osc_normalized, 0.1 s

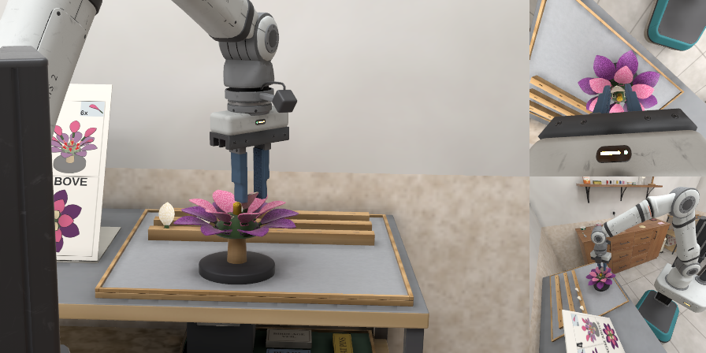R 421 -416 141, -1 -2 -100, -34 94 -1, 25. Camera -757 -1 464, 91 -34 -23, -34 -94 1

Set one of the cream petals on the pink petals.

[0.004, -0.002, -0.012, 0.000, 0.000, 0.000, 0.60]
